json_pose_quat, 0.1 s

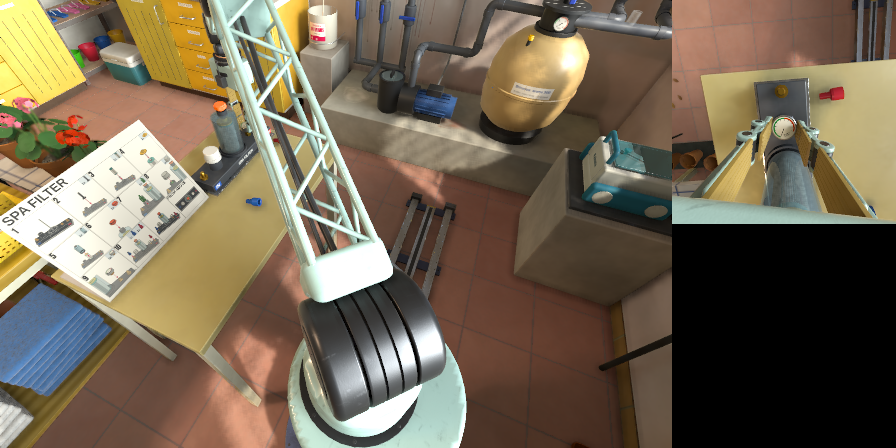R 768 -714 896, 0 0 -100, -98 22 0, 44. Base. Camera 10 141 1623, 25 -57 -78, -92 -40 0
{"arm": {"position": [0.768, -0.714, 0.896], "rotation": [0.002, 0.625, -0.781, 0.001], "gripper": 0.044}, "base": [0.000, 0.000, 0.000]}

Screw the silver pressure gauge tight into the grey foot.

{"arm": {"position": [0.767, -0.715, 0.895], "rotation": [0.002, 0.449, -0.894, 0.000], "gripper": 0.034}}
